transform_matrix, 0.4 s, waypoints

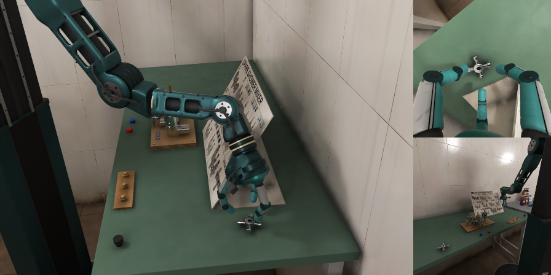R 586 -31 905, 0 0 -100, -81 59 0, 60, tips 0 -39 153, 33 19 153, -33 19 153. Base. Camera 776 -772 1544, -31 81 -50, 94 33 -5
matrix: -0.593 -0.806 0.002 0.586 -0.806 0.593 0.002 -0.031 -0.003 0.000 -1.000 0.905; gripper: 0.060; thumb: 0.000 -0.039 0.153; index: 0.033 0.019 0.153; middle: -0.033 0.019 0.153
base: 0.000 0.000 0.000

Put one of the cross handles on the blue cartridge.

matrix: -0.593 -0.805 0.001 0.585 -0.805 0.593 0.003 -0.031 -0.003 0.001 -1.000 0.867
base: 0.000 0.000 -0.001
